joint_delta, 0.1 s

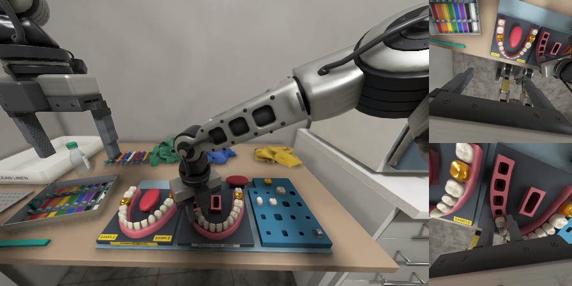R joints 125 -2 -123 92 -51 60 42, 390 47 62, 0 0 -100, 51 -86 0, 28. L joints 139 54 -103 106 -55 108 -126, 352 244 273, 0 0 -100, 0 -100 0, 110. Torso joints 228. Base. Camera 132 1 395, 90 1 -43, 1 -100 0

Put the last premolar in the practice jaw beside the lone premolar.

R511506511496509518495500 L500500500501500499500500
